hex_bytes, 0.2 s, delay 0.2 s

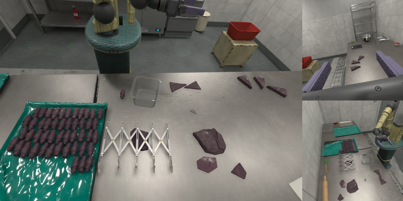R 196 195 628, 99 7 10, 10 -4 -99, 100. Camera 670, 7 79 61, 100 -9 0

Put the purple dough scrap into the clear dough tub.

61C8D38B072272683F95B
